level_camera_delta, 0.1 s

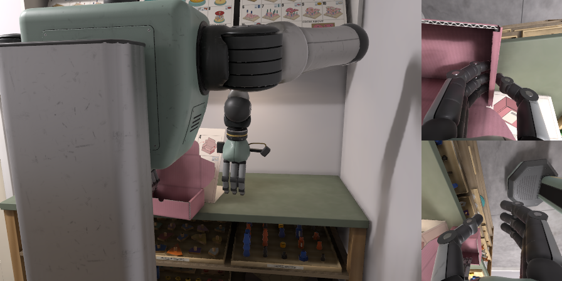R 69 342 957, -2 100 7, -23 7 -97, 30, tips 0 -25 145, 23 23 147, 0 23 147, -23 23 147. L -254 454 1220, 7 99 8, -94 4 34, 3, tips 0 12 144, 23 -9 146, 0 -9 146, -23 -9 146. Base. Camera 508, 0 21 98, 100 2 0

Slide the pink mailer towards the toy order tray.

R500500500500500500501t500500501i500500500m500500500r500500500 L463500514500500500497t500472483i500514493m500514493r500515493 B500500500
